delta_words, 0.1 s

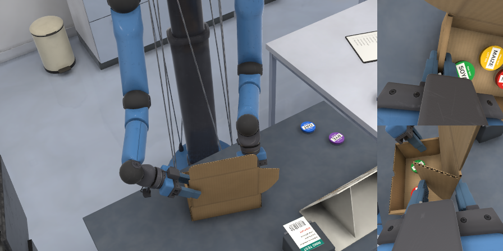R -113 1245 992, 82 57 11, 18 -7 -98, 49. L 91 1355 1086, 6 93 -36, -99 0 -16, 13. Base. Camera 1412, -7 69 72, 99 11 0

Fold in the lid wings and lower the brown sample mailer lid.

R right 5 up 1 away 1 tipaway 0 close 40 L right 0 tipaway 0 close 12 B500500500
